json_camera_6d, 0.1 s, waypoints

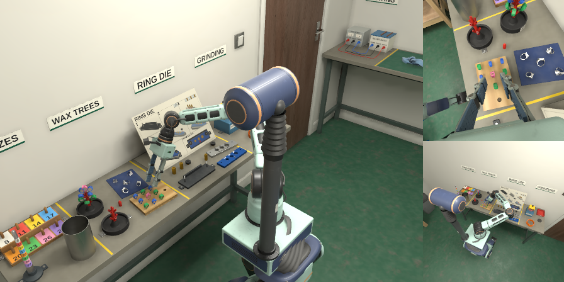R -258 168 1625, -33 92 22, -68 -39 62, 38. Base. Camera 1135, -3 -83 -55
{"arm": {"position": [-0.258, 0.168, 1.625], "rotation": [-0.654, -0.052, -0.755, -0.682, -0.389, 0.619], "gripper": 0.038}, "base": [0.000, 0.000, 0.000]}

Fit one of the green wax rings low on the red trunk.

{"arm": {"position": [-0.243, 0.173, 1.648], "rotation": [-0.670, -0.032, -0.742, -0.676, -0.387, 0.628], "gripper": 0.038}, "base": [0.000, 0.000, -0.001]}
